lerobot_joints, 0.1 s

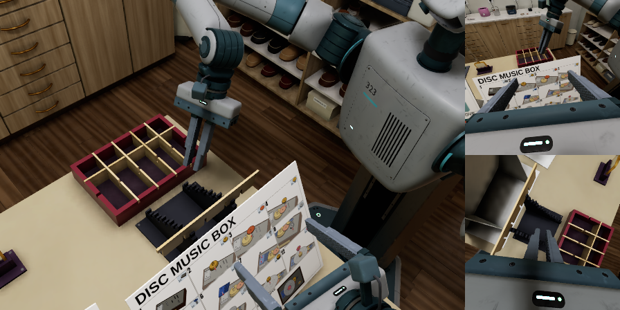R joints 111 45 -95 131 -92 74 54, 527 -133 201, 34 22 -91, 55 -83 0, 15. L joints 59 46 -19 113 -63 88 -17, 518 172 320, 1 -86 -51, -99 -8 11, 128. Torso joints 635. Camera 759 383 906, -35 -54 -77, -88 47 7
{"right_j1.pos": 110.7, "right_j2.pos": 45.5, "right_j3.pos": -94.9, "right_j4.pos": 131.1, "right_j5.pos": -92.1, "right_j6.pos": 73.5, "right_j7.pos": 54.4, "right_grip.pos": 12, "left_j1.pos": 58.6, "left_j2.pos": 46.0, "left_j3.pos": -19.1, "left_j4.pos": 112.9, "left_j5.pos": -63.3, "left_j6.pos": 88.2, "left_j7.pos": -16.6, "left_grip.pos": 100, "t1.pos": 634.6}

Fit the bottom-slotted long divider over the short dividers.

{"right_j1.pos": 111.7, "right_j2.pos": 32.8, "right_j3.pos": -95.2, "right_j4.pos": 129.6, "right_j5.pos": -95.6, "right_j6.pos": 78.2, "right_j7.pos": 79.6, "right_grip.pos": 12, "left_j1.pos": 58.6, "left_j2.pos": 46.0, "left_j3.pos": -19.0, "left_j4.pos": 112.9, "left_j5.pos": -63.2, "left_j6.pos": 88.1, "left_j7.pos": -16.6, "left_grip.pos": 100, "t1.pos": 634.3}
